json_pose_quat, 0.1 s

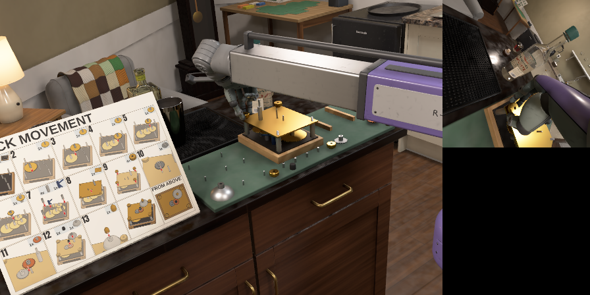R 748 375 104, -13 -16 -98, 78 -62 0, 20, tips 15 29 122, 24 64 123, 7 65 123, -8 29 71, -17 30 60. Base. Camera -411 626 599, 88 -13 -45, -21 -97 -12
{"arm": {"position": [0.748, 0.375, 0.104], "rotation": [0.046, 0.896, 0.431, -0.092], "gripper": 0.020, "thumb": [0.015, 0.029, 0.122], "index": [0.024, 0.064, 0.123], "middle": [0.007, 0.065, 0.123], "ring": [-0.008, 0.029, 0.071], "little": [-0.017, 0.030, 0.060]}, "base": [0.000, 0.000, 0.000]}

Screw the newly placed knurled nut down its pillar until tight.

{"arm": {"rotation": [0.047, 0.895, 0.433, -0.093], "gripper": 0.024, "thumb": [0.014, 0.027, 0.122], "index": [0.024, 0.067, 0.123], "middle": [0.007, 0.067, 0.123], "little": [-0.016, 0.030, 0.061]}}
